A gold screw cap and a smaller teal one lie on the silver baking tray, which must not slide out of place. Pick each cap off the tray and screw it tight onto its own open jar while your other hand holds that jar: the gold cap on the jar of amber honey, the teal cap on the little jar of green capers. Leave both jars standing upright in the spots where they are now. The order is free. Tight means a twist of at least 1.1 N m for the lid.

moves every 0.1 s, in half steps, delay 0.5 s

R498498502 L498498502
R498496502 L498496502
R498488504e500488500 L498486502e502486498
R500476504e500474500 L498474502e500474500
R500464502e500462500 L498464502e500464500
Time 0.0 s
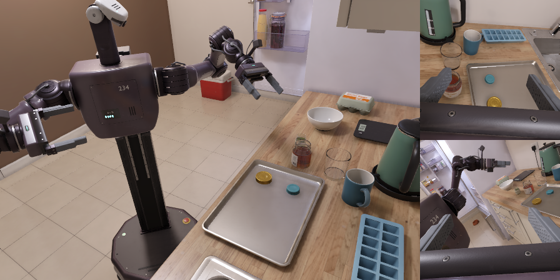C532 R407581420583507555548539422110e302608439 L544594476550550429425483435110e498601584

R498456502e502458498 L498456504e504458498
R498446502e504456496 L498446502e506450497
R498448502e504456496 L500448502e506452497
R498456502e500456498 L500456502e502456498
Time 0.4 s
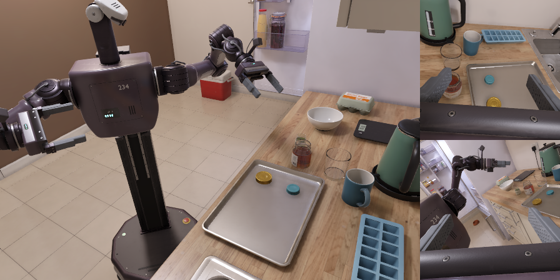C532 R407579420583507555548540422110e302607439 L544592475550550429425483436110e498600584

R498460504e500458500 L498458502e500458500
R498458504e500458500 L498458504e500458500
R498456504e500458498 L498456504e502458500
R498460502e500460498 L498460502e502460498
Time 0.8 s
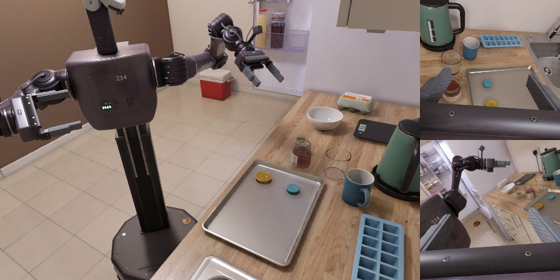C532 R407569420583507555548540422110e302598439 L543582475550550429425483436110e499591584

R498460502e502462498 L498460502e502460498
R500462502e502462500 L500462502e500462500
R500462502e500460500 L500462502e500462500
R498462504e500460500 L498460502e502462498
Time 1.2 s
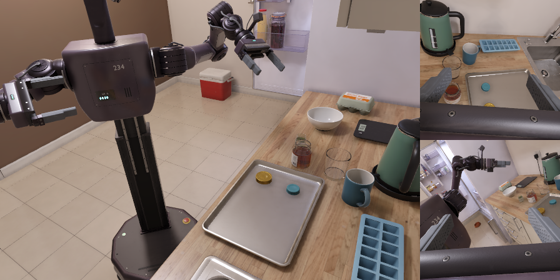C532 R407561420583507555548540422110e302589439 L543574475550550429425483436110e499581584

R496456504e502458498 L498456504e502458498
R498456504e502456498 L498454504e502454500
R498458502e500456500 L498456502e500454500
R498460502e500456500 L498460502e500458500
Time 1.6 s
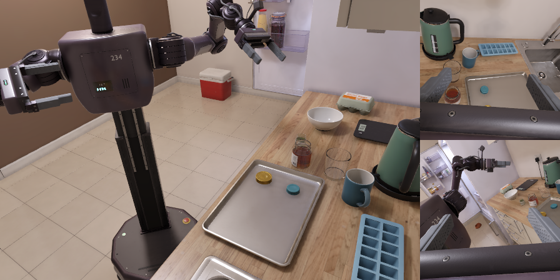C532 R407551420583507555548540422110e302580439 L544564475550550429425483436110e499573584

R498466502e498458502 L498468502e496464502
R498478504e498470502 L498478502e496474502
L498490502
hold
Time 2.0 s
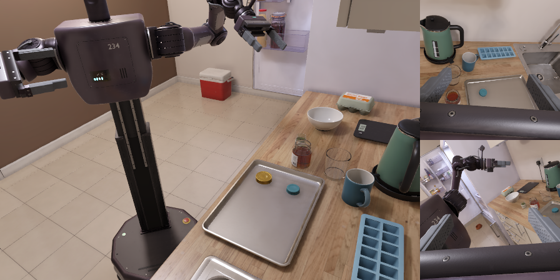C532 R407543420583507555548539422110e302571439 L544556476550550429425483436110e499564584

hold
R500496502
hold
R500500502 L500500504500500500496
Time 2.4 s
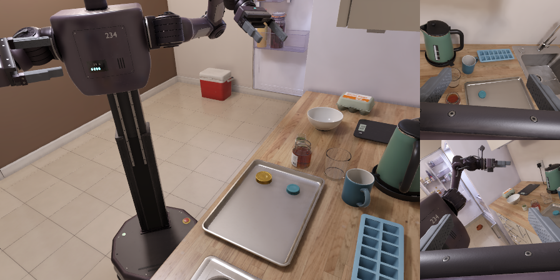C532 R407536420583507555548540422110e301563440 L544549475550550429426483435110e498556584

R512516505498504500500 L507520509504496502500
R528538506494508499496 L519546516508490505489
R547566508490512501500 L534578523511482507500
R563588509488516501493 L548604530515476509489e491496507
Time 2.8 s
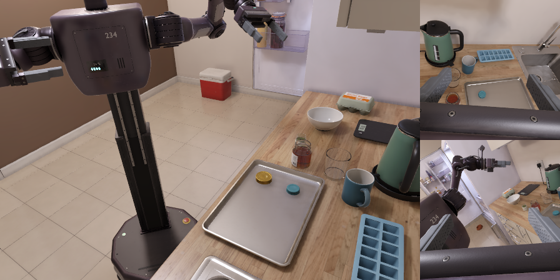C532 R407536420583507555548540422110e302563440 L544549475550550429425483435110e498556584

R571596512488518501500 L553616533515474509500e496492502
R571598510488518501492 L553618533515474507493e502490498
R569598510488520499500 L551616535515474507500e511488493
R569598510488520497497 L547616534515472507495e523490486
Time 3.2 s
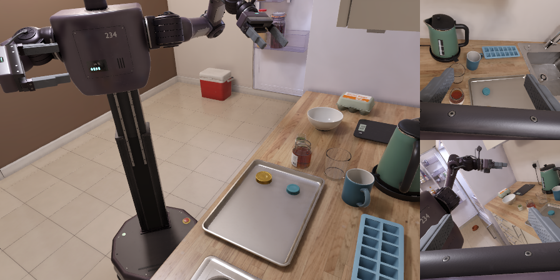C532 R411542421585509551545537419110e302565440 L547556477552554434429484431099e497556585

R569598510488520497500 L545614534515472507500e532488481
R569598510488520497497 L543616532515474509496e540488475
R569598510488520497500 L539618532515476513500e547490468
R569598510490520497497 L535620533514478519500e552496460
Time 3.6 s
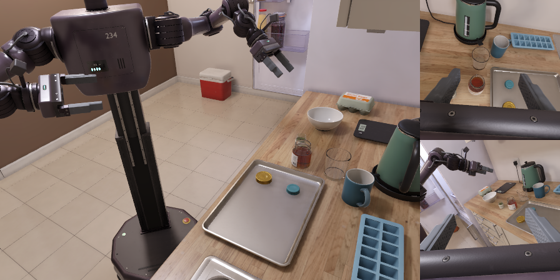C532 R427564423591513539534530411101e304574442 L559582484559565452445489417085e495554586

R569598510490520495500 L527622532514480527500e556498453
R568598508488520495500 L517620532511482535500e555502447
R568598508488520495500 L510598527509486533500e546506450
R567596510489520493495 L504568520508490525500
